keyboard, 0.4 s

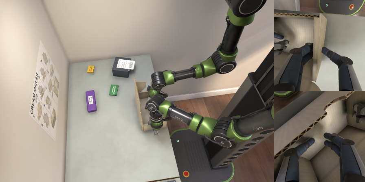R 58 1151 635, -28 86 -42, -23 -49 -84, 24, tips 0 -21 145, 12 20 147, -12 20 146. L 81 1139 498, -4 97 23, 15 24 -96, 3, tips 0 13 142, 12 -8 145, -12 -8 146. Base. Camera 1180, -1 84 54, 100 1 0

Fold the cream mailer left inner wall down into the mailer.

R> d1 z23 thumb 0 -1 1 L> d1 f11 k3 x3 thumb 0 -1 -1 index 0 3 -2 middle 0 3 -2
